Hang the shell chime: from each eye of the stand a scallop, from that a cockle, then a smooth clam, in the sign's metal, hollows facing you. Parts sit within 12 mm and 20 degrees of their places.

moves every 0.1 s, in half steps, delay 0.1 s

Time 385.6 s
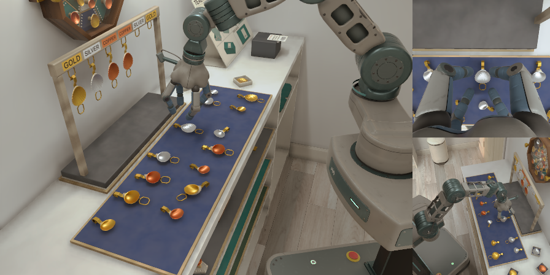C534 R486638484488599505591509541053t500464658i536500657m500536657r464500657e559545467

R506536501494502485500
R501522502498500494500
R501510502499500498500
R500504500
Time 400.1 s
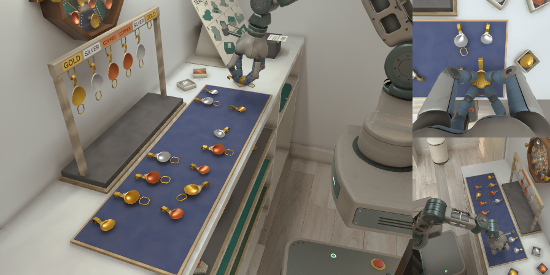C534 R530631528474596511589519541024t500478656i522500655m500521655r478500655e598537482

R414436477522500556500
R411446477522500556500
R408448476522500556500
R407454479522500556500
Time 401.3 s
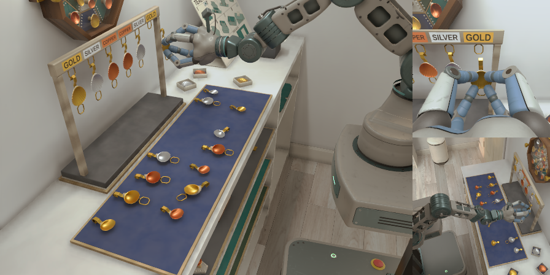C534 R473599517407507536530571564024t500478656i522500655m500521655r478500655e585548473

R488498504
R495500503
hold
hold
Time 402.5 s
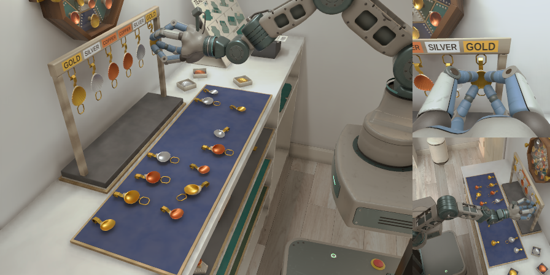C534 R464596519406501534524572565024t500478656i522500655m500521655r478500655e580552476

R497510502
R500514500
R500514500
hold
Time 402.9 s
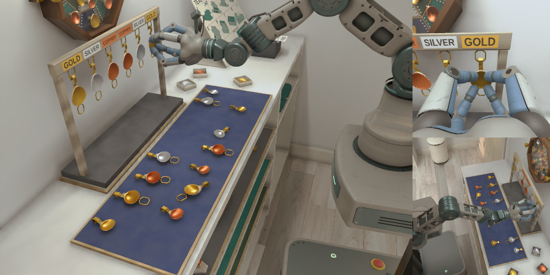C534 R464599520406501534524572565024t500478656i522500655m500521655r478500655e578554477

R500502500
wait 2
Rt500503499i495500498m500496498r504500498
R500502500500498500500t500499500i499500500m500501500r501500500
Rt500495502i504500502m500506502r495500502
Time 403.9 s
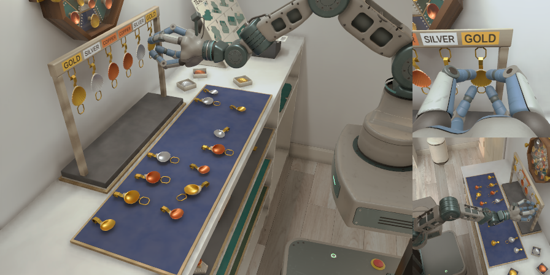C534 R464599520406501533523572566037t500472658i528500658m500527657r472500658e578554478

hold
Rt500497500i503500500m500503500r497500500
R509500496t500495500i505500500m500505500r495500500
R520500491
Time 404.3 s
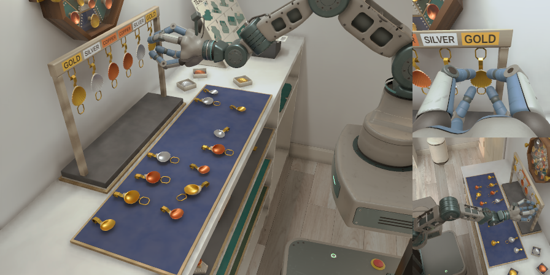C534 R464599519406501533523572566041t500470658i530500657m500530657r470500658e578554478

R524502471498502490500
R519508447493502476500r499500500
R510516417489502466500e522456441
R503524396487502460500e516462433
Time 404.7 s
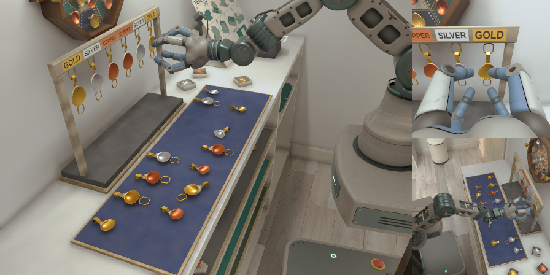C534 R468601511407512533532571563048t500467658i533500657m500533657r466500658e582549473

R495526384486502456500
R490528380486502456500
R486532383486504459500
R484532382487504460500
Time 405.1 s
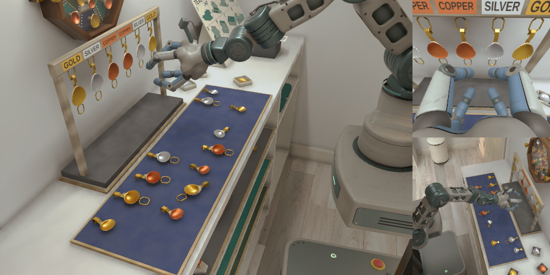C534 R468608487415543532553563556048t500467658i533500657m500533657r466500658e583542460

R481532382489502459500
R479536383489502459500
R479538383487504460500
R479538383487504460500e427528458
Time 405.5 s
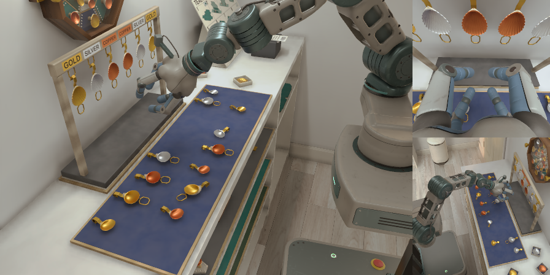C534 R464617459435571528573548549048t500467658i533500657m500533657r466500658e570542449

R479540386489502459500e420538456
R477542387489502459500e412536454
R477544387488502462500e403536448
R475548388488502462500e401542445
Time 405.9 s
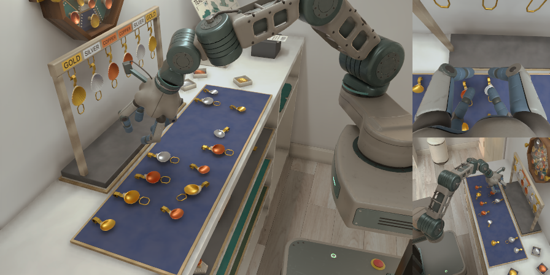C534 R461625437456587522584531545048t500467658i533500657m500533657r466500658e557548442

R477552390489502459500e394550442
R477556394487502458500
R481554411489500464500
R487548436491500472500
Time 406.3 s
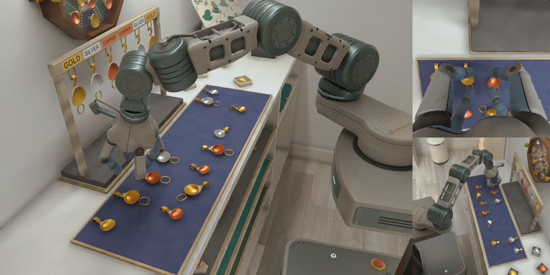C534 R457638412487598515591506542048t500467658i533500657m500533657r466500658e530561426

R492536464493500483500
R495524486497500492500
R499514496499500498500
R499506498
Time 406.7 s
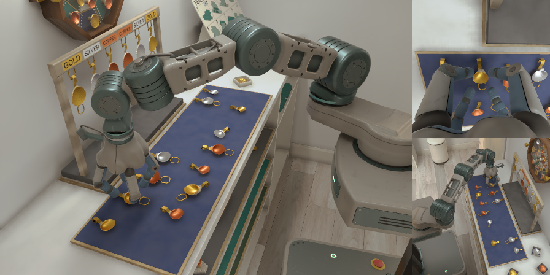C534 R456644407495599512591499541048t500467658i533500657m500533657r466500658e524566423

hold
hold
hold
R503506500500502500500t500505500i495500500m500495500r505500500
R503514500499504498500
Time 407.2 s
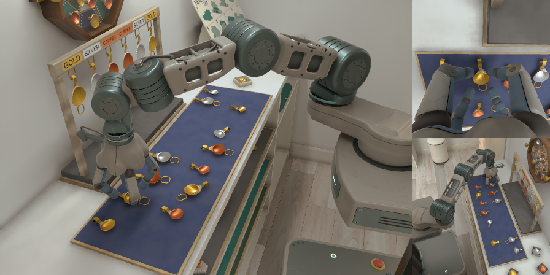C534 R456644407495599512591500541048t500467658i533500657m500533657r466500658e524566423

R500518500499504498500t500505500r505500500
R500516500t500505500i495500500m500495500r506500500
R502512499t500502499i498500499m500498499r503500499
R501506502t500505498i493500497m500493497r507500497
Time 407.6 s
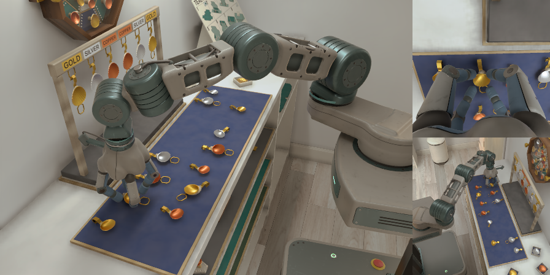C534 R456648407496599512592499539036t500473658i528500657m500528657r473500658e524568423

Rt500502499i498500499m500498499r502500499
R500502500t500504499i494500498m500494498r506500498
Rt500502502i500500502m500500502r501500502
Rt500508502i492500502m500492502r508500502
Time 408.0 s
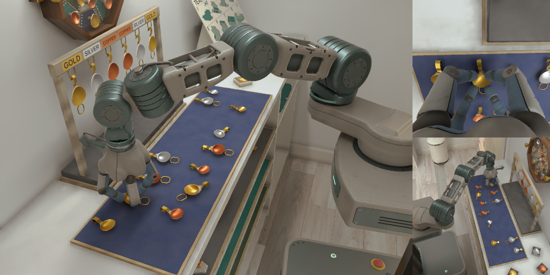C534 R456648407496599512592499539027t500477656i523500655m500523655r478500656e524569424

Rt500499501i501500501m500501501r499500501
R500500500t500502498i496500498m500496498r505500498
Rt500508497i489500496m500490496r510500496
Rt500510497i488500496m500488496r512500496
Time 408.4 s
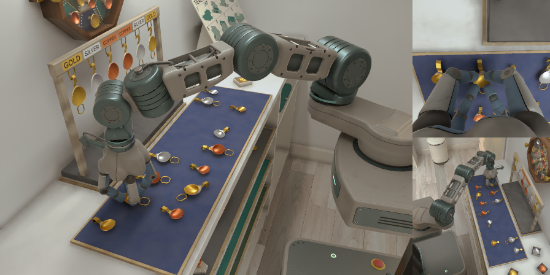C534 R456648407496599512592499539022t500479657i521500656m500520656r481500656e524569424

Rt500506499i492500498m500492498r508500498
Rt500505498i491500496m500491496r510500496
Rt500506497i489500495m500490495r511500495
Ri488500495m500489495r512500494
R500500500
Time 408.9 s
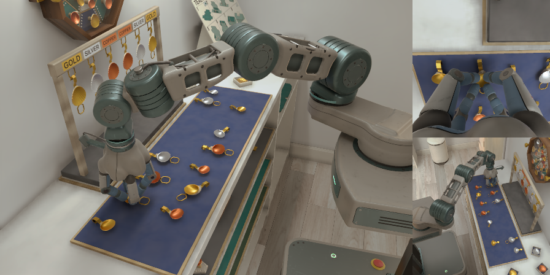C534 R456648407496599512592499539016t500483657i519500657m500518657r482500657e524569424

R500494500500502500500
R498484501
R500472503501500502500
R499456508504500512500
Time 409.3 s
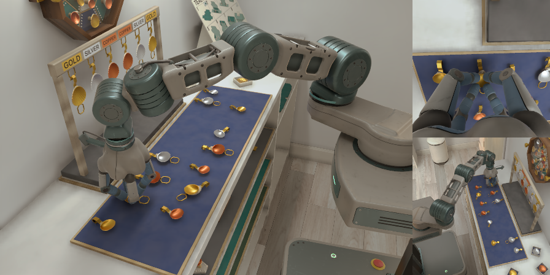C534 R456647407496599512592499539016t500483657i519500657m500518657r483500657e524568423

R496442515508500526500
R493438525514502541500
R490444531518502553500
R488454535521502561500
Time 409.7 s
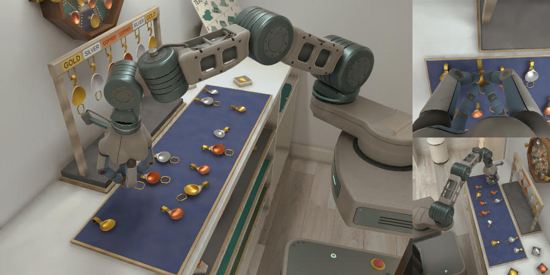C534 R454634411474595518591518538016t500483657i519500657m500518657r483500657e537557425

R488462538520502564500
R485472538520502567500e569506501
R482476537520500567500e555522495
R479482539519500565500e539538493
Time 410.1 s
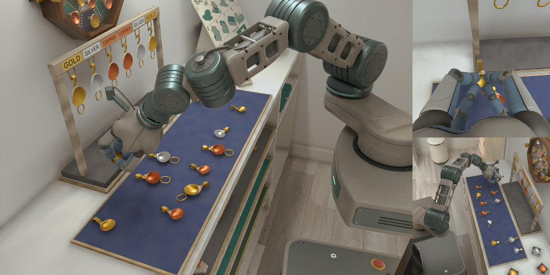C534 R450627418439574529578548541016t500483657i519500657m500518657r483500657e548556426

R476486539519500565500e524556488
R470492538519498565500e521598492
R469494536519498565500e518630497
R472498534515498556500e507632503
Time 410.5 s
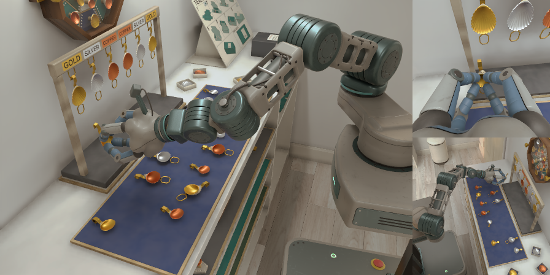C534 R443622428411529536545574550016t500483657i519500657m500518657r483500657e556576425

R474500526513498542500e497608507
R478502518507498527500
R484504511503498515500
R490500507
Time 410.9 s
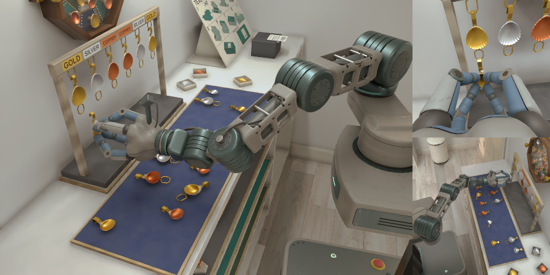C534 R438621432407503537525580555016t500483657i519500657m500518657r483500657e555590426

hold
hold
hold
R493492500502502499500
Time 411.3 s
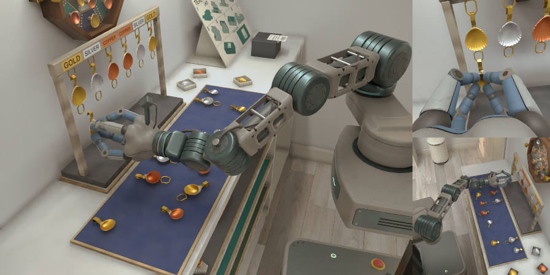C534 R437621433407500536522580556016t500483657i519500657m500518657r483500657e553592426

R488484501
R485486503
R483494507
R483498507
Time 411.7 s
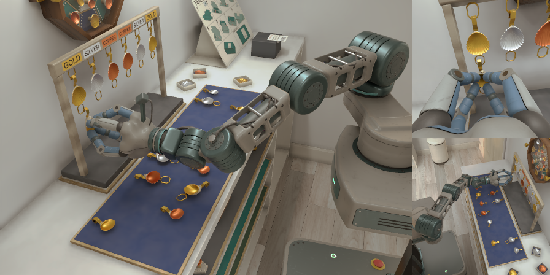C534 R434618433407500537523579556016t500483657i519500657m500518657r483500657e552591426

R486502505
R492508503
R496514501
R498514501
